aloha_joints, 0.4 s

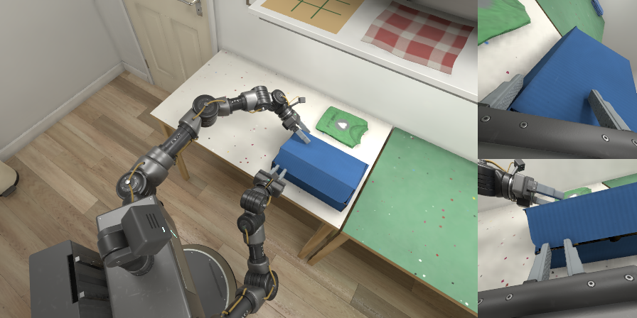R joints 47 -13 -57 102 22 -76 15, 584 174 126, 80 49 -34, 52 -85 0, 22. L joints 97 36 -110 48 -21 50 116, 779 285 104, 41 -76 -50, -53 -65 54, 107. Torso joints 533. Base. Camera 241 -224 1060, 20 47 -86, 91 -41 -1
[1.695, 0.628, -1.922, 0.840, -0.364, 0.869, 2.027, 0.97, 0.815, -0.218, -0.991, 1.779, 0.388, -1.334, 0.257, 0.20, 0.533, 0.000, 0.000, 0.000]

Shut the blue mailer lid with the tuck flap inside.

[1.694, 0.627, -1.922, 0.838, -0.365, 0.873, 2.029, 0.96, 0.786, -0.220, -0.974, 1.754, 0.364, -1.262, 0.256, 0.20, 0.533, 0.000, 0.000, 0.000]
